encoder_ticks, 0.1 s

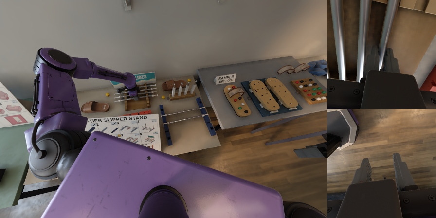R joints 79 116 112 130 -38 -118 26, 300 -459 332, 0 0 -100, 49 -87 0, 42. L joints 102 46 30 88 -63 -47 -20, 489 357 31, 0 0 -100, -89 -46 0, 13. Torso joints 833. Base. Head 17 63. Camera 110 18 749, 43 13 -89, 30 -96 0
2942,3367,3327,3523,1611,703,2338,42,3213,2575,2394,3053,1335,1511,1825,13,833,0,0,2048,2243,2765

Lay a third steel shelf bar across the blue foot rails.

2942,3366,3327,3523,1611,703,2339,42,3217,2576,2393,3056,1336,1508,1826,0,833,0,0,2048,2242,2764
